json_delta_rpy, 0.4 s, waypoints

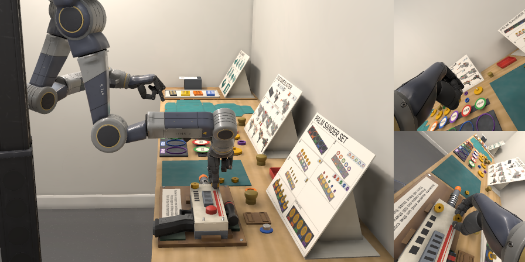R 446 -214 66, 1 -1 -100, 27 96 -1, 17, tips 15 30 125, 23 62 124, 7 63 125, -10 43 56, -22 42 51. L 408 276 220, 62 -16 -76, -74 20 -65, 0, tips 21 -44 80, 17 -48 124, 6 -44 74, -10 -40 66, -22 -39 59. Base. Camera -38 -1516 614, 30 91 -27, 95 -31 1

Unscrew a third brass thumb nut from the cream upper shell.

{"right": {"position": {"x": 1.7, "y": 0.1, "z": 1.0}, "rotation": {"roll": 0.6, "pitch": 0.4, "yaw": 33.3}, "grip": 0.01, "thumb": {"thumb_x": -1.0, "thumb_y": 19.8, "thumb_z": -6.9}, "index": {"index_x": 0.1, "index_y": -5.0, "index_z": -1.0}, "middle": {"middle_x": -1.1, "middle_y": -8.9, "middle_z": -4.1}, "ring": {"ring_x": -0.2, "ring_y": 0.3, "ring_z": -0.3}, "little": {"little_x": 0.6, "little_y": -0.4, "little_z": 0.4}}, "left": {"position": {"x": 0.7, "y": -0.1, "z": -0.2}, "rotation": {"roll": 0.0, "pitch": 0.1, "yaw": 0.0}, "thumb": {"thumb_x": -0.4, "thumb_y": 0.1, "thumb_z": 0.5}, "index": {"index_x": 0.0, "index_y": -0.5, "index_z": 0.3}, "middle": {"middle_x": 0.2, "middle_y": 0.0, "middle_z": 0.2}, "ring": {"ring_x": 0.0, "ring_y": 0.0, "ring_z": -0.1}, "little": {"little_x": 0.0, "little_y": -0.1, "little_z": 0.3}}, "base": {"forward": -0.1, "left": 0.1, "turn_left": 0.0}}
